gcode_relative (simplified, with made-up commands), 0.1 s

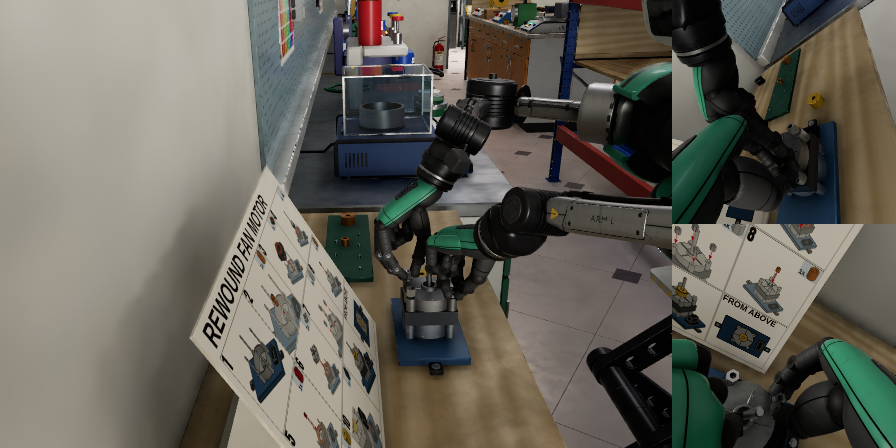R 493 -30 952, -13 14 -98, 99 -7 -15, 3, tips 14 38 124, 24 54 124, 8 58 126, -10 42 57, -22 41 51. L 432 36 950, 15 -15 -98, -42 88 -20, 0, tips 19 -44 122, 24 -52 123, 5 -50 122, -10 -41 57, -22 -42 51. Base. Camera 574 762 1363, 3 -92 -39, -100 -2 -3

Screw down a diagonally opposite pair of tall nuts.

T1 G91 G1 X0.0 Y0.0 Z-0.3 A-0.8 B0.7 C-4.8 S0.0
T1 M100 (thumb) 0.6 3.7 -2.3
T1 M100 (index) 0.0 -1.8 -1.1
T1 M100 (middle) -0.4 -1.0 -1.1
T1 M100 (ring) 0.1 1.0 -0.8
T2 G91 G1 X0.1 Y0.1 Z0.4 A0.8 B-0.7 C-4.7 S0.0
